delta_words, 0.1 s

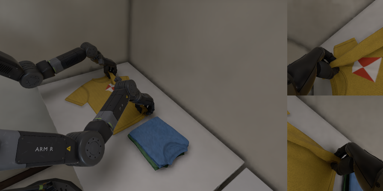R 47 655 668, 2 100 2, 82 -3 57, 4, tips 16 40 123, 21 58 125, 4 60 125, -12 56 122, -28 57 109. L -149 653 946, 3 100 1, -82 3 -58, 3, tips 15 -41 123, 21 -59 125, 4 -60 125, -12 -55 122, -28 -57 109. Base. Camera 682, 5 64 77, 100 -8 0

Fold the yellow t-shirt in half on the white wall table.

R up 3 away 1 close 4t500504498i500496499m500499499r500501500l500500500 L up 2 close 3t500494498i500504499m500501500r500500500l500499500 B500500500
